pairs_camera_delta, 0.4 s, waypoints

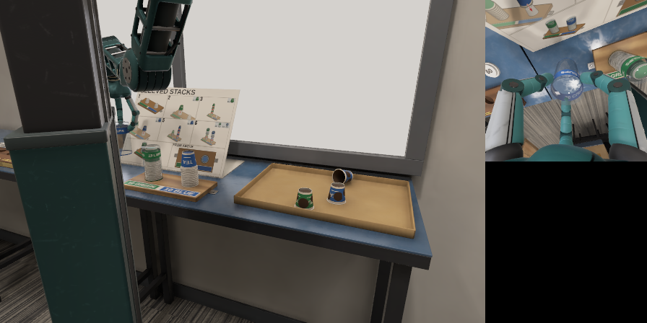R -396 -115 996, 0 95 32, 31 30 -90, 51, tips 0 -32 152, 30 17 152, -30 17 152. Base. Camera 356, -1 -95 -31

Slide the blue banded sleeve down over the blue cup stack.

position x=+78 y=-42 z=-47 rotation rx=-0.3 ry=+9.8 rz=+2.9 grip=-15 thumb thumb_x=+0 thumb_y=+8 thumb_z=-2 index index_x=-9 index_y=-5 index_z=-3 middle middle_x=+9 middle_y=-5 middle_z=-3 | base forward=+0 left=+0 turn_left=+0.0
